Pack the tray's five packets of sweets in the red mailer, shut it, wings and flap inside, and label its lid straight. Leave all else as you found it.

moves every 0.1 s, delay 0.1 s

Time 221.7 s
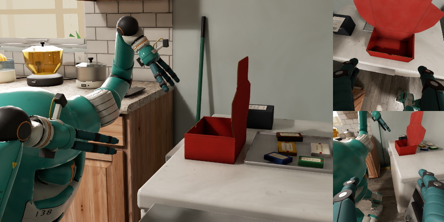C513 R451571461534538586592504462126t500425646i512574647m488574647e407615389 L500557579559580490481501402126t500575645i512426647m488426647e452563636

hold
R500498500e496496498 L500498500
R500493500e489487493 L500493500e499494501
R499487500e485478491 L499487500e497487501
R499482500e485472492 L499482500e496481501
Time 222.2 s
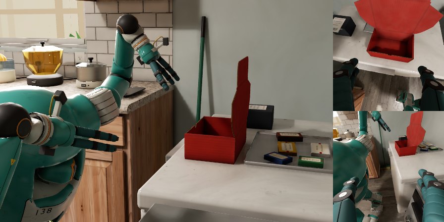C513 R451567461534538586592504462126t500425646i512574647m488574647e403609387 L500554579559580490481501402126t500575645i512426647m488426647e451560636

R499476500500500499500e487467493 L499476501500500499500e495476501
R500476500e490469495 L500476501e495476501
R500479501e492473497 L500478500e495477501
R500482500500500500500e493476499 L500482500e495480502
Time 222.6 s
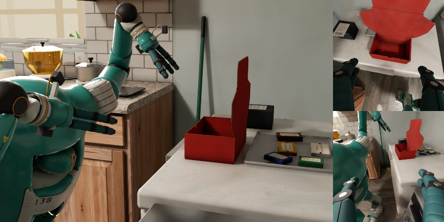C513 R451557461534538586592503462126t500425646i512574647m488574647e399596384 L500544580559580490481501402126t500575645i512426647m488426647e449550637

R500480500e494476500 L499481500e494479502
R499480500e493476500 L499481500499500500500e493478502
R499481500499500500500e493476501 L500481500e492478503
R499479500e493474501 L500479500e491475503
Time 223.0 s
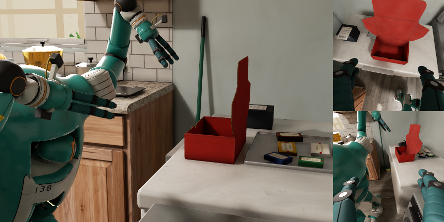C513 R450549461534538586592503462126t500425646i512574647m488574647e396586384 L500536580559580489481500402126t500575645i512426647m488426647e447540638

R500477501e492473501 L499477501500500499500e490473503
R500478501e491474502 L499478500e489473503
R500478500500500499500e491474502 L499478500e487470503
R500480500e491475503 L499480500e486471503
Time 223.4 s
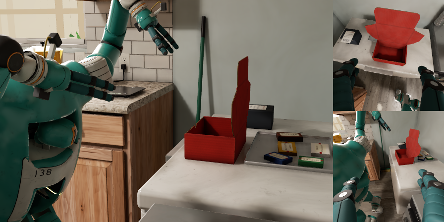C513 R450539461534538586593503462126t500425646i512574647m488574647e393574385 L499526580560579489481501402126t500575645i512426647m488426647e442528639

R499480501e491476504 L499480500e485470504
R500481501e490475505 L500481500e483467504
R501482500e489475506 L501482500e480464504
R501487499500500501500e487478507 L502486499e480463504
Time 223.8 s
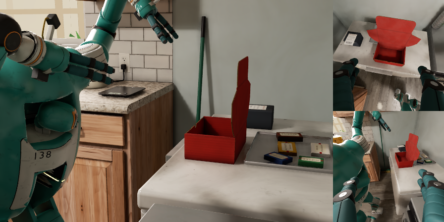C513 R450530461534538586593502462126t500425646i512574647m488574647e388564387 L499518580560579489481501402126t500575645i512426647m488426647e435514640

R501492498e487484507 L502491499500500501500e484467503
R502500499501500502500e492493504 L502498498501500502500e492480501
R502503499
L501500499
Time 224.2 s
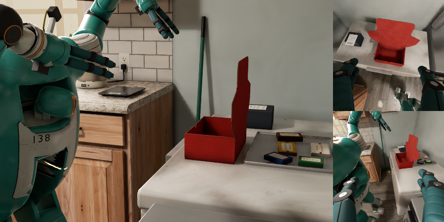C513 R451530461533538587592505462126t500425646i512574647m488574647e384560389 L500516579558581490481502402126t500575645i512426647m488426647e431504641

hold
hold
hold
R500500500499500499500
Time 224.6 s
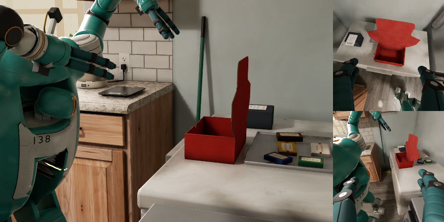C513 R451529461533538586592505462126t500425646i512574647m488574647e385560388 L500516579558581490481501402126t500575645i512426647m488426647e431504641

R501501501497499497500
R502503503495497495500e503495499
R503505504492496492500
R504507504489494489500e504490498
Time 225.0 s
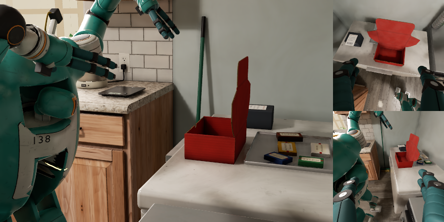C513 R452531462533542585594495466126t500425646i512574647m488574647e386558388 L500516579558581490481501402126t500575645i512426647m488426647e431504641

R504509504486492487500e504487497
R505511504484490485500e505485497
R506514504482488483500e506485497
R507515503480486481500e506483496
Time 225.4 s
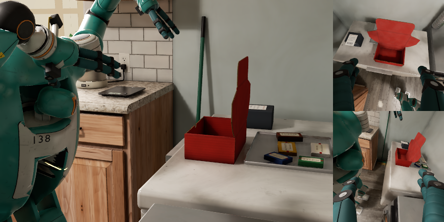C513 R454536463531553579594468484126t500425646i512574647m488574647e388553387 L500516579558581490481501402126t500575645i512426647m488426647e431504641

R506516502478484480500e506481496
R506517500477483480500e505480497
R506517498476480479500e505479498
R506517496475478479500e504478498
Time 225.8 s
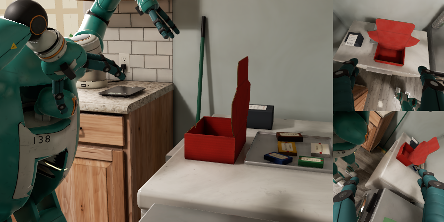C513 R457544463531568567579442523126t500425646i512574647m488574647e390544386 L500516579558581490481501402126t500575645i512426647m488426647e431504641

R506518493474477480500e504477498
R506517491474476481500e503477498
R505516489474475483500e503478499
R504514487474474484500e502478500
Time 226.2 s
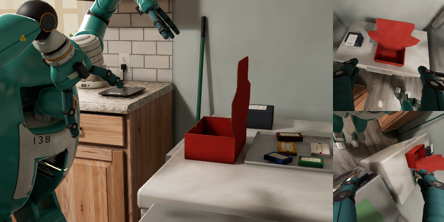C513 R459552459531581549545442568126t500425646i512574647m488574647e392535385 L500516579558581490481501402126t500575645i512426647m488426647e431504641

R504513486475474486500e501479500
R504511485476476488500e500480501
R503509484477476490500e499481501
R502508485479477492500e499483501
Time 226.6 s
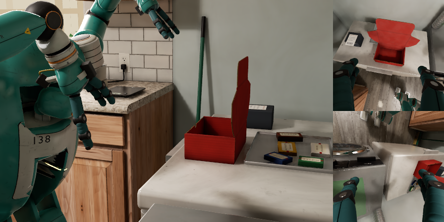C513 R461557452532590530504467594126t500425646i512574647m488574647e392527385 L500516579559580490481501402126t500575645i512426647m488426647e431504641

R502508485481479494500e499485500
R502505486483482495500e498486500
R501503487485484496500e498488501
R501502489487486497500e498490501
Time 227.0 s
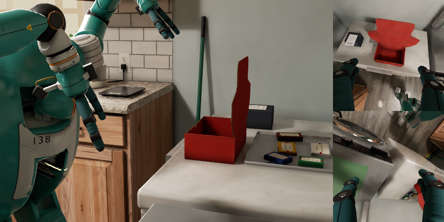C513 R461560446533593516475492596126t500425646i512574647m488574647e391521386 L500516579558580490481501402126t500575645i512426647m488426647e431504641

R500503491490490498500e499493501
R501501494493493499500e499495500
R500501496496495500500e500497500
hold
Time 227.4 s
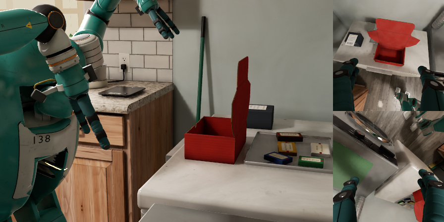C513 R462561443533594510463503593126t500425646i512574647m488574647e391518386 L500516579558581490481501402126t500575645i512426647m488426647e431504641

hold
hold
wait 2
L501500500
L502500500501501499500
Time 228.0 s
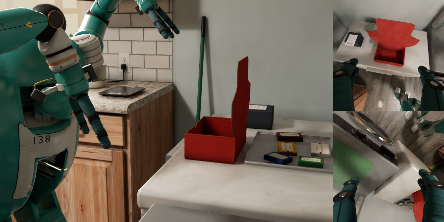C513 R461561442533594510462503593126t500425646i512574647m488574647e391518386 L500516579558581490481501402126t500575645i512426647m488426647e431504641

L503501499502503499500
L505501498503505498500
L507500497504506497500e502498500
L509500496505507497500e503497499
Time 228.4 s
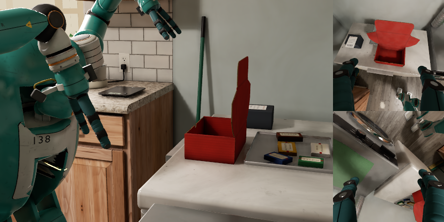C513 R461561442533594510463503593126t500425646i512574647m488574647e391518386 L502516579560580490476505403126t500575645i512426647m488426647e432504641

L511501496506509496500e504497499
L513501495508511495500e506498499
L514501494509512494500e506497499
L516502493510514494500e508497499
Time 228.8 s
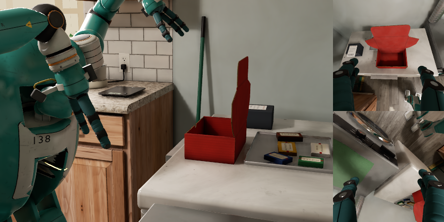C513 R461561442533594510463503593126t500425646i512574647m488574647e391518386 L507516577563577489463517409126t500575645i512426647m488426647e435503640

L517501492511515493500e508497499
L518502491513516492500e509497498
L519504490514518492500e510498498
L519503489515520491500e511498498
